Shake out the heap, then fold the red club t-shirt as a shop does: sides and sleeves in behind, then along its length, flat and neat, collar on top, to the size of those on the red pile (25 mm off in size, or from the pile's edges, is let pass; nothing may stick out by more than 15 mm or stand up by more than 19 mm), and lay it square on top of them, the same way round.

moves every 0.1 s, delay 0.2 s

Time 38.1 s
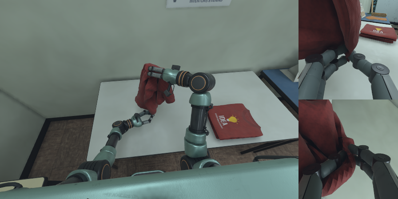C553 R505592359428534561436434462002t500490646i512507647m488512648e546626264 L506680350588514546546499411000t500507647i512492648m488493648e452625259 E494554

Lt500466477i500526485m500525484
Lt500467477i500527485
Li500526485
hold
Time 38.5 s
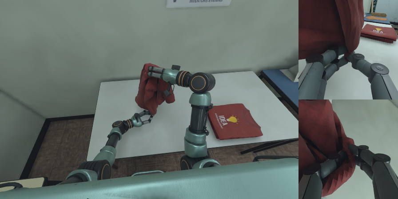C553 R505592359428534561436434462002t500490646i512507647m488512648e546626264 L506680350588514546546499411000t500504646i512493647m488494647e452625259 E494554

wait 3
R506501499499499500500 L492491493
R513503500498499500500 L484484487
R517504500497499499500 L480481484501499501500
R518503500497498499500 L481479484
R517504501497498499500 L481479484
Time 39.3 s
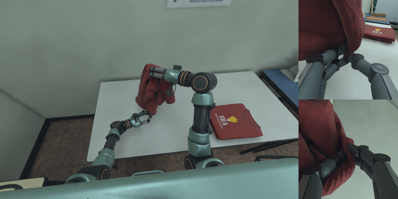C553 R508593359428535560436433462002t500490646i512507647m488512648e552626265 L503677348588514546546499411000t500503646i512493647m488495647e451626253 E494554

R516505501497498500500 L480480485500499499500
R516505501497499500500 L479481485
R516504501497499499500 L480481485501499499500
R516504500497498499500 L481480485501499500500
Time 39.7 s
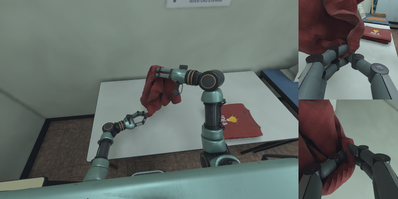C553 R514596360427539556436432464002t500490646i512507647m488512648e567625268 L495669342587515547548500412000t500503646i512493647m488495647e448629241 E494554

R515504501497498499500 L481480486
R513505501497499499500 L482477492
R509506501497499498500 L485474500
R508507502496499497500 L486472505
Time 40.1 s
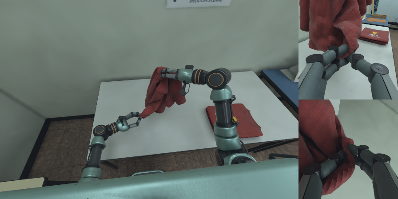C553 R521598361426542552436431466002t500490646i512507647m488512648e581622270 L486661336586515548549501413000t500503646i512493647m488495647e443629232 E494554

R508507502496499497500 L485472506
R508507501497500497500 L486472505
R508507501497500497500 L486471504
R508506501497499496500 L486470504
